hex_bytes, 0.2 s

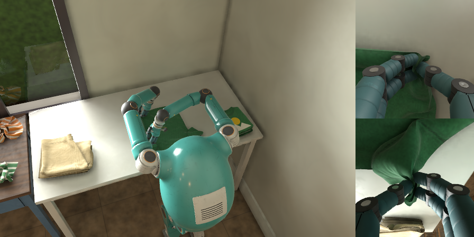R -128 1526 1111, -38 91 -16, 39 0 -92, 0, tips 0 -12 146, 12 6 147, -12 5 147. L -204 1559 1366, -45 89 -5, -39 -14 91, 0, tips 0 10 145, 12 -3 147, -12 -2 145. Base. Camera 1608, 3 76 65, 100 -4 0

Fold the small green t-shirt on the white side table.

8867F67D97F8766812FFF8008008008008008008008008007D87FF7FA7EB8767E9FFC800800800800800800800800800800800800
